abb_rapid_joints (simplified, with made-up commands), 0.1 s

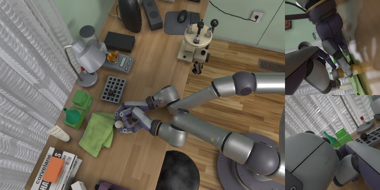R joints -12 81 46 -38 -20 92, 849 53 40, 36 89 -27, 93 -37 4, 23, tips 17 30 137, 24 70 138, 6 69 137, -11 28 71. L joints -17 66 57 20 -22 -107, 846 58 82, 87 37 -33, -44 88 -18, 14, tips 17 -25 137, 25 -74 138, 6 -36 98, -11 -31 88. Camera 632 315 1025, 14 -39 -91, -98 -18 -7
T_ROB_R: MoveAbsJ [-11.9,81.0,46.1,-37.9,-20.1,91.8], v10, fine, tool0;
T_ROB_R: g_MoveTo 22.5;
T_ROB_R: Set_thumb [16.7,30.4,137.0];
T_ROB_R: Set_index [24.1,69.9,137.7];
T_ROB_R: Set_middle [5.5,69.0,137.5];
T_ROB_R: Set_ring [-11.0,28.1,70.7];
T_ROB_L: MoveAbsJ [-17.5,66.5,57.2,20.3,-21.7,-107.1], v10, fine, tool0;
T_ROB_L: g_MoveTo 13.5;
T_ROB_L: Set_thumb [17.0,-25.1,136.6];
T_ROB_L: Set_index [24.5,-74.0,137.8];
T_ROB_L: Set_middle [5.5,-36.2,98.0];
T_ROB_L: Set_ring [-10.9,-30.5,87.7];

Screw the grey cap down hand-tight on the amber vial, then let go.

T_ROB_R: MoveAbsJ [-11.9,81.1,46.1,-37.9,-20.1,91.7], v10, fine, tool0;
T_ROB_R: g_MoveTo 7.9;
T_ROB_R: Set_thumb [16.1,49.6,130.6];
T_ROB_R: Set_index [24.1,60.8,135.1];
T_ROB_R: Set_middle [5.5,57.6,132.6];
T_ROB_R: Set_ring [-11.0,28.2,70.7];
T_ROB_L: MoveAbsJ [-14.7,64.7,64.3,-7.2,-23.5,-83.3], v1500, fine, tool0;
T_ROB_L: g_MoveTo 14.2;
T_ROB_L: Set_thumb [16.9,-23.3,136.5];
T_ROB_L: Set_index [24.5,-70.1,137.8];
T_ROB_L: Set_middle [5.5,-36.3,98.1];
T_ROB_L: Set_ring [-10.9,-30.4,87.5];
